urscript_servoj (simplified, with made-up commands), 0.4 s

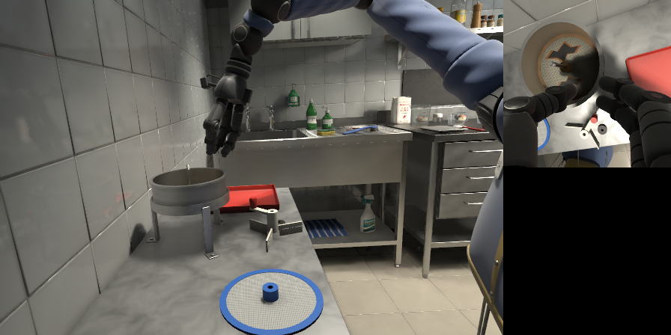R joints 141 32 -122 117 -53 21 -96, 720 -70 1036, 28 21 -94, 8 -98 -20, 28, tips 0 -26 176, 15 25 178, -15 24 178. Torso joints 487. Camera 345 583 1147, 39 -89 -22, -92 -39 -5
servoj([2.4550, 0.5623, -2.1302, 2.0490, -0.9302, 0.3648, -1.6716])
rq_move(209)
set_thumb([0.000, -0.026, 0.176])
set_index([0.015, 0.025, 0.178])
set_middle([-0.015, 0.024, 0.178])
set_torso([0.487])

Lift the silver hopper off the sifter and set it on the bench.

servoj([2.4142, 0.5848, -2.1860, 2.0097, -0.8240, 0.2512, -1.9566])
set_index([0.015, 0.024, 0.178])
